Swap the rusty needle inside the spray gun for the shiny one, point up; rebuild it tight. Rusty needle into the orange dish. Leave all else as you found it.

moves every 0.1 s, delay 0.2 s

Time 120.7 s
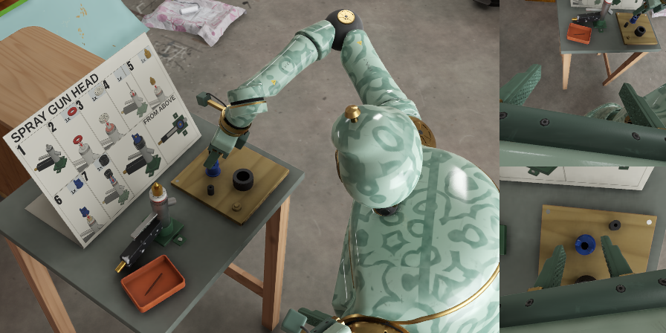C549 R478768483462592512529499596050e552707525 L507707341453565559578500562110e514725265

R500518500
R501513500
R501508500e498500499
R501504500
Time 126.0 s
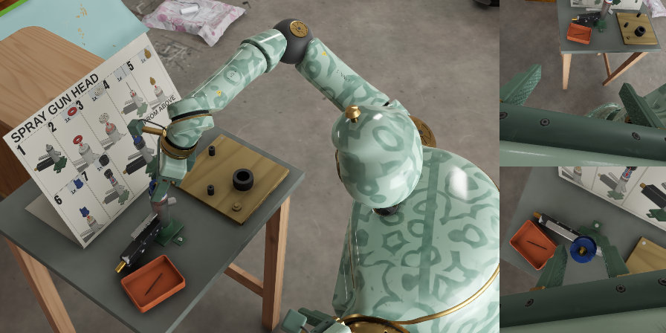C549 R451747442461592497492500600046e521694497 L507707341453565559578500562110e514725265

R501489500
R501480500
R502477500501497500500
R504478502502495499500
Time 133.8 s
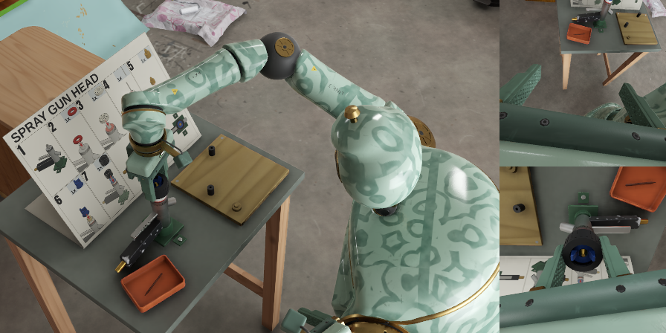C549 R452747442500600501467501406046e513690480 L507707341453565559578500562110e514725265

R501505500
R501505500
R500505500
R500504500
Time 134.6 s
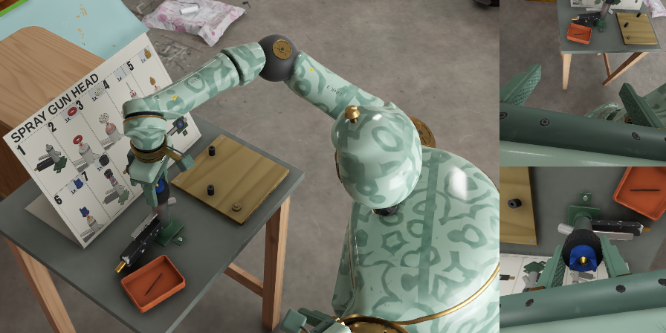C549 R452752442501600501472501404046e513692481 L507707341453565559578500562110e514725265

R500503499
R500506499500503500500
R500504500500522500500
R500501500500543500500
R500501500500552500500
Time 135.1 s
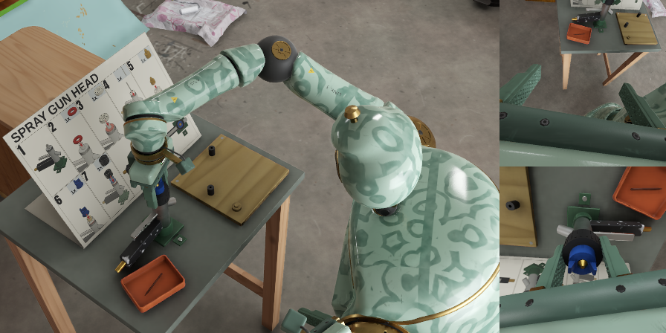C549 R452753442500600501466501406046e512693481 L507707341453565559578500562110e514725265

R500501500500554500500
R501501500500554500500e501498500
R501501500500554500500
R501501500500554500500
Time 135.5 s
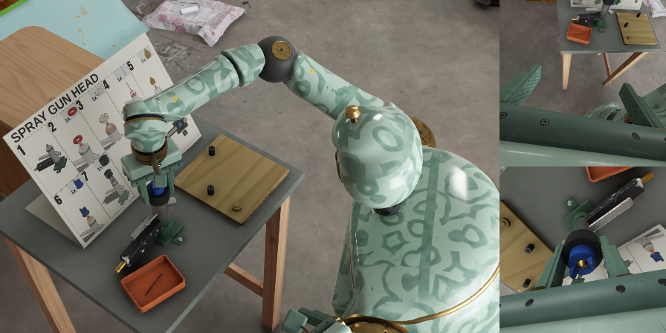C549 R452753442500600500410500456046e512693481 L507707341453565559578500562110e514725265

R501501500500554500500
R500501500500554500500
R500501500500554500500
R500501500500554500500
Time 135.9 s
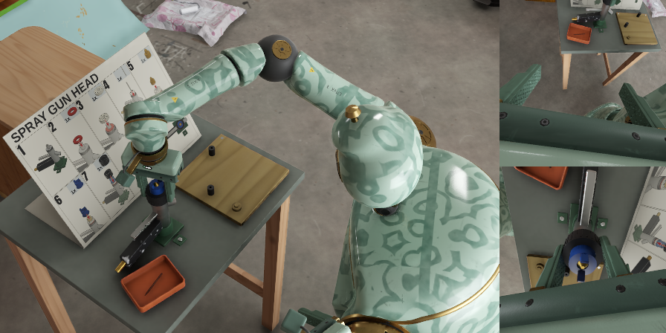C549 R452753442500600501406500535046e513692481 L507707341453565559578500562110e514725265

R500501500500554500500
R501501500500554500500
R501501500500554500500
R500501500500554500500
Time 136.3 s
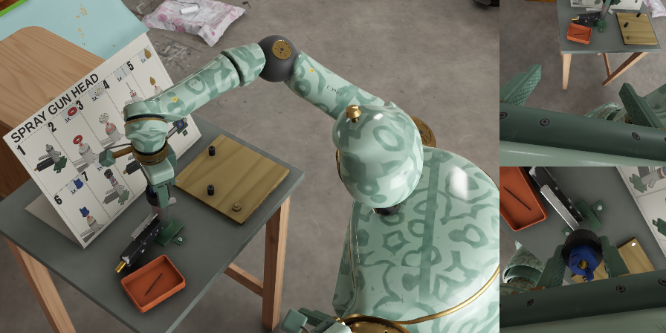C549 R452753442500600501461499592046e513693481 L507707341453565559578500562110e514725265

R500501500500554500500
R500501500500554500500
R500501500500554500500e500498498
R500501500500554500500
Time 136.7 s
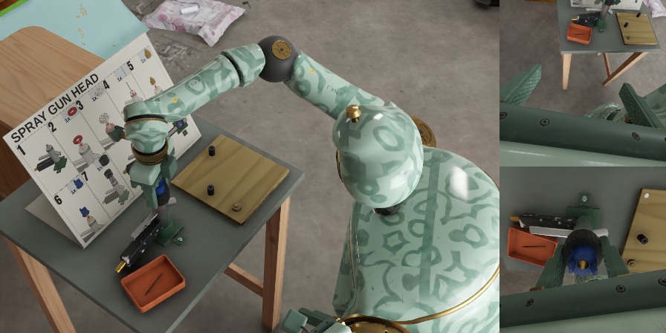C549 R452753442500600501540499592046e512693482 L507707341453565559578500562110e514725265

R500501500500554500500
R500501500500554500500
R500501500500554500500
R500501500500554500500
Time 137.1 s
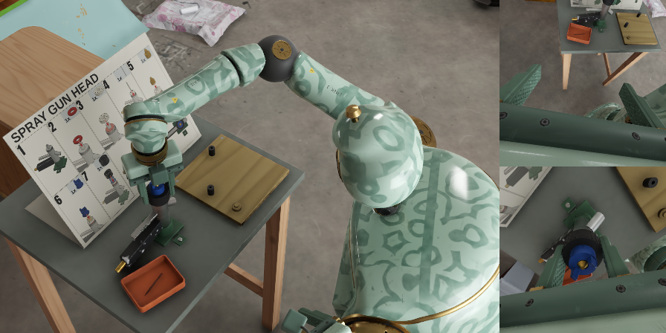C549 R452753442500600501594499534046e513692481 L507707341453565559578500562110e514725265

R500501500500554500500
R500500500500554500500
R500500500500554500500
R501500500500554500500
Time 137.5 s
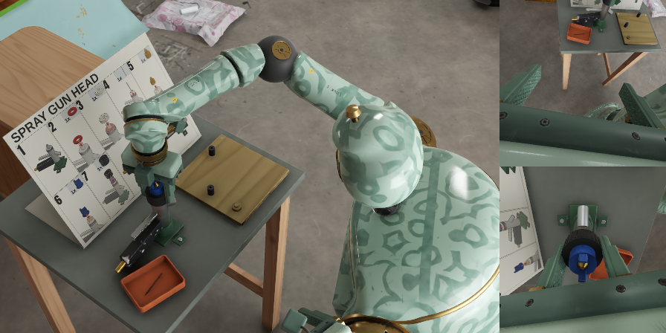C549 R452753442500600501589500455046e512693481 L507707341453565559578500562110e514725265

R501500500500550500500
R501500500500532500500
R501500500500512500500
hold
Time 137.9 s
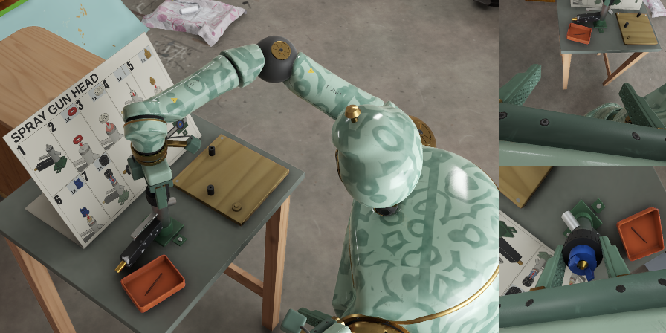C549 R452753442500600501535501406046e512693481 L507707341453565559578500562110e514725265

hold
R501500500500500500510
hold
hold
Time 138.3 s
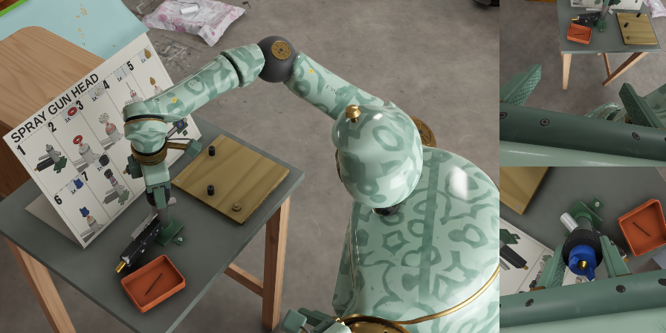C549 R452753442500600501531501405046e512693481 L507707341453565559578500562110e514725265

R500499500
R500499500500496500500
R500499500500477500500
R500499500500456500500
R501499500500447500500
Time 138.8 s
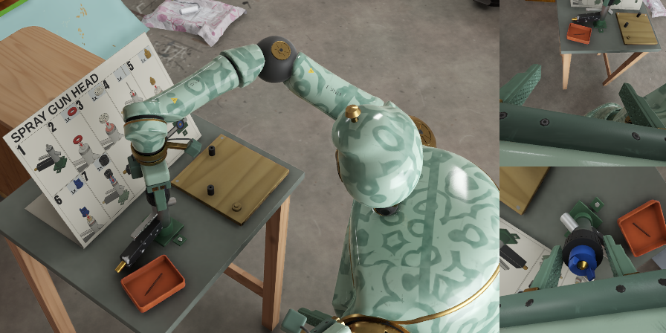C549 R452753442501600501533501406056e512693481 L507707341453565559578500562110e514725265

R501500500500445500500
R500500500500445500500
R500499500500445500500
R501499500500445500500
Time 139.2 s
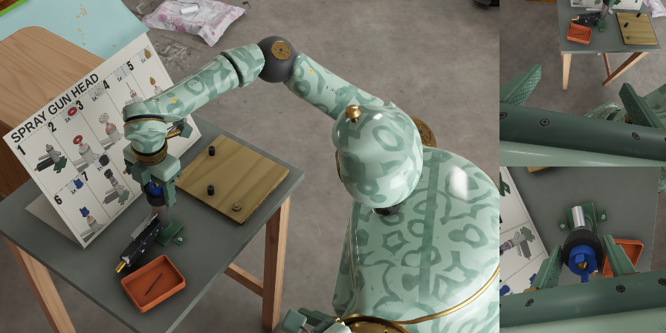C549 R452753442501600501588500452056e512693481 L507707341453565559578500562110e514725265

R501499500500445500500
R501499500500445500500
R500499500500444500500
R500500500500445500500
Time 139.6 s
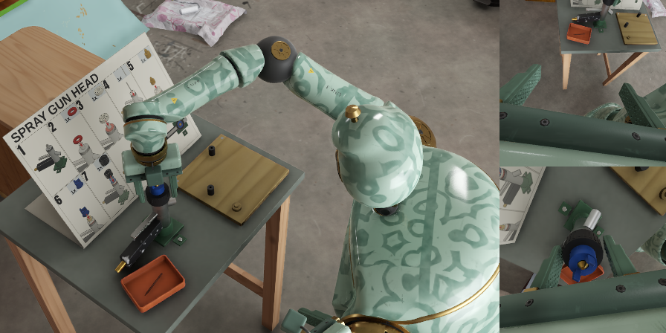C549 R452753442501600501595499532056e512693481 L507707341453565559578500562110e514725265

R501500500499445500500
R501500500499445500500
R500499500500445501500
R500499500500445501500
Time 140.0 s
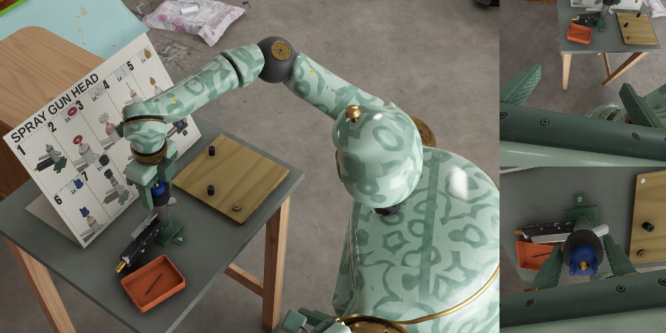C549 R452753442501600501540499592056e512693481 L507707341453565559578500562110e514725265

R501499500500445500500
R501499500500444500500
R500499500500445500500
R500499500500445500500
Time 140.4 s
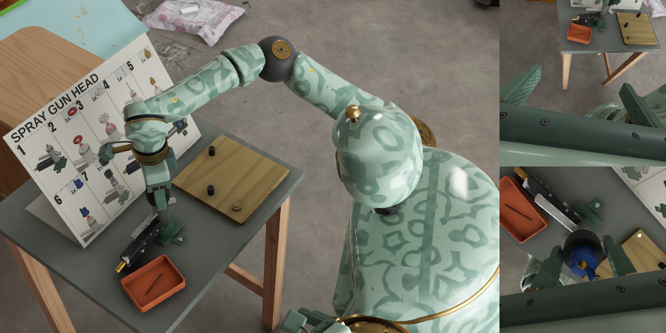C549 R452753442500600501459499591056e512693482 L507707341453565559578500562110e514725265

R501500500500445500500
R501500500500445500500
R501499500500449500500
R501499500500468500500
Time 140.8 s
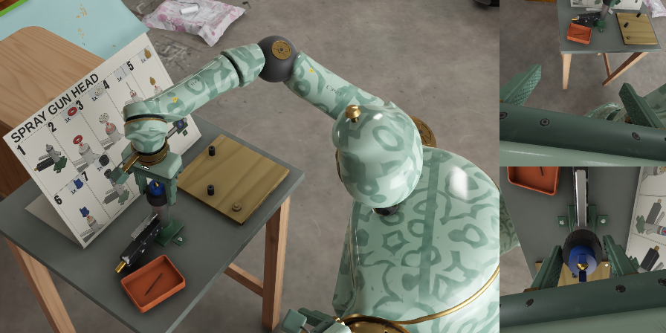C549 R452753442500600501405500531056e512693482 L507707341453565559578500562110e514725265

hold
R500500500
R500500500500500500478
hold
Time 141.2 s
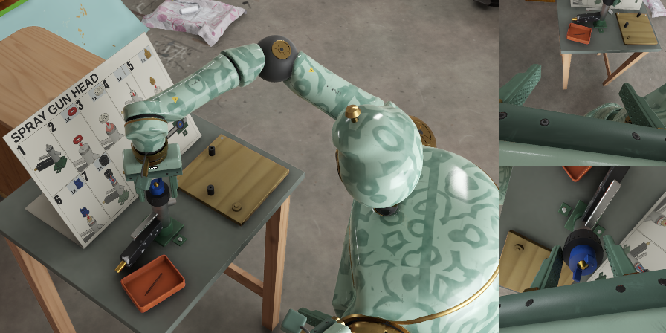C549 R452753442500600501402500482056e513693482 L507707341453565559578500562110e514725265

hold
hold
R500499500500504500500
R500499500500523500500
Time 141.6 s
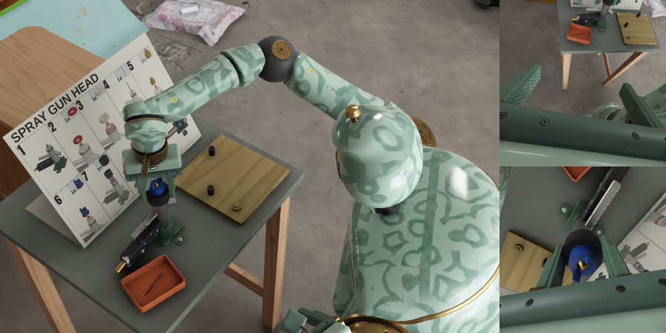C549 R452753442500600501402500482047e512693482 L507707341453565559578500562110e514725265

R500499500500544500500
R500499500500554500500e501498499
R500499500500555500500
R500499500500555500500
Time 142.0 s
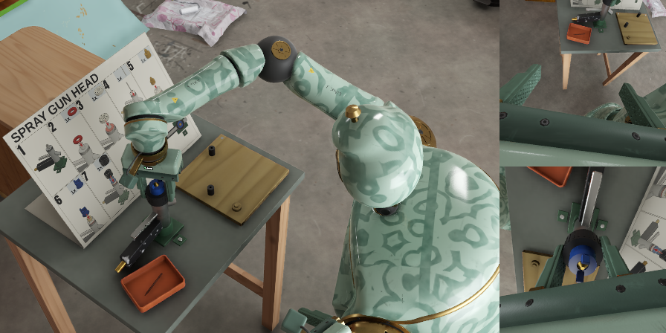C549 R452753442500600500403500526047e512693482 L507707341453565559578500562110e514725265

R501499500500555500500
R501499500500555500500
R501499500500555500500
R500499500500556500500
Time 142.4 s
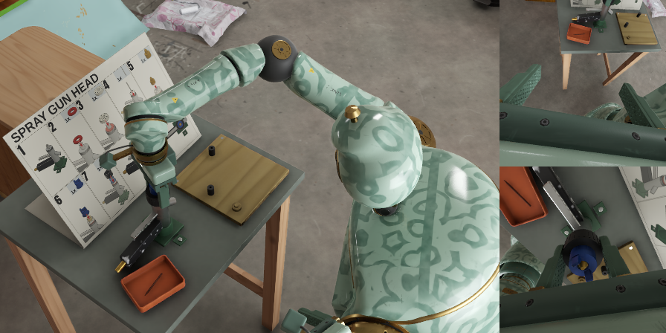C549 R452753442500600501454499589047e513693482 L507707341453565559578500562110e514725265

R500499500500555500500
R500499500500555500500
R501499500500555500500
R501499500500555500500e501496498
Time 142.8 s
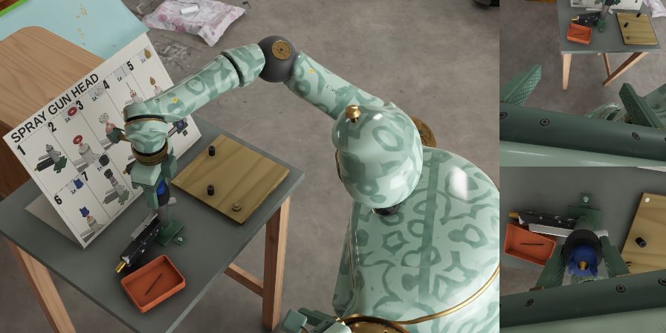C549 R452753442500600501535499594047e512693482 L507707341453565559578500562110e514725265

R501499500500555500500
R501499500500555500500
R501499500500556500500
R501499500500556500500
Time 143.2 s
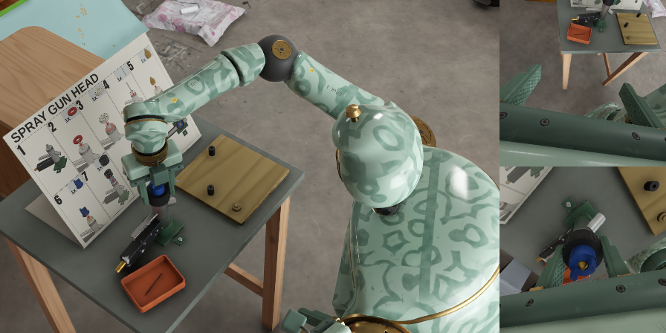C549 R452753442500600501593499538047e513692481 L507707341453565559578500562110e514725265

R501499500500555500500
R501499500500555500500
R501499500500556500500
R501499500500555500500
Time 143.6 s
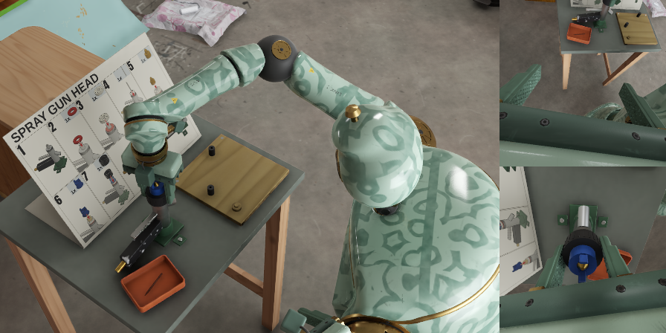C549 R452753442500600501590500457047e513692481 L507707341453565559578500562110e514725265

R501499500500551500500
R501499500500533500500
hold
hold
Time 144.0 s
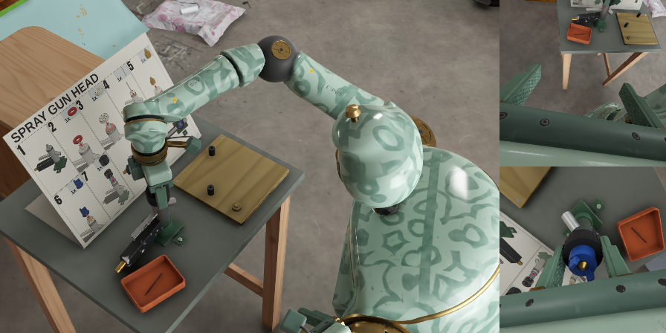C549 R452753442500600501535501406047e512693481 L507707341453565559578500562110e514725265

R501499500500500500500
R501499500500500500510
R501499500500500500509
hold
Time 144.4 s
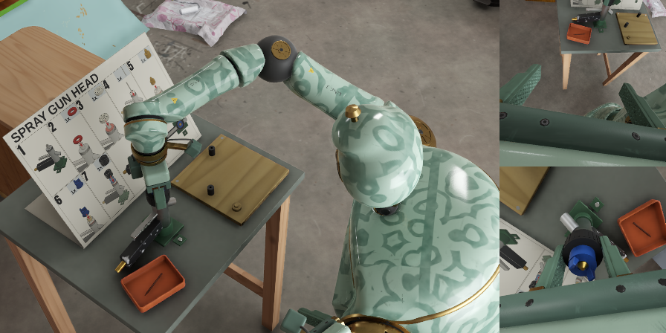C549 R452753442500600501531501405048e512693481 L507707341453565559578500562110e514725265

hold
R500500500500496500500
R500500500500477500500
R501499500500456500500
R501499500500447500500
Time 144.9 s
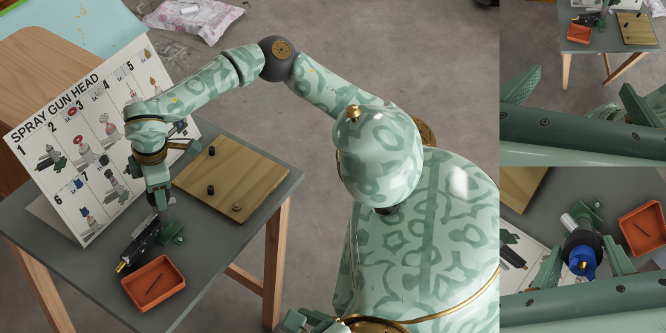C549 R452753442500600501533500406056e512693481 L507707341453565559578500562110e514725265

R500499500500445500500
R500500500500445500500
R501500500500445500500
R501499500500444500500
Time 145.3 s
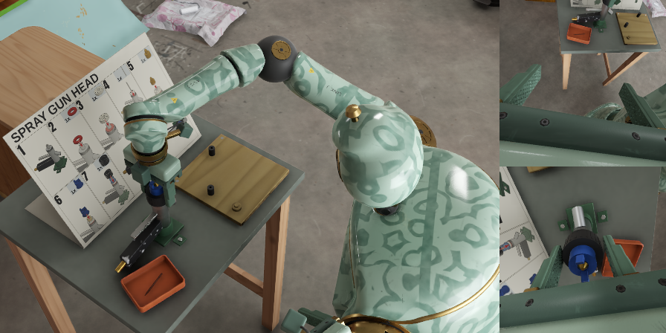C549 R452753442501600501588500452056e512693481 L507707341453565559578500562110e514725265

R500499500500445500500
R500499500500445500500
R501500500500445500500
R501499500500445500500
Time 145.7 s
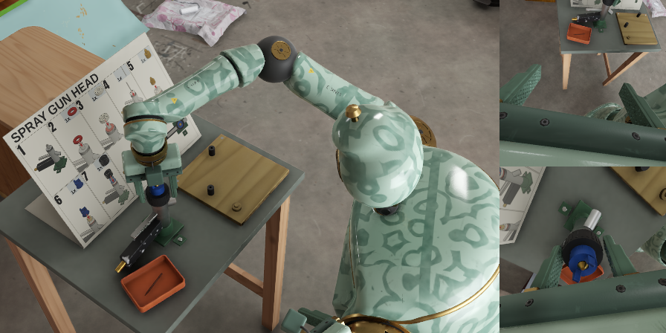C549 R452753442501600501595499532056e512693481 L507707341453565559578500562110e514725265

R501499500500445500500
R500499500499445500500
R500499500499445500500
R501500500500444501500
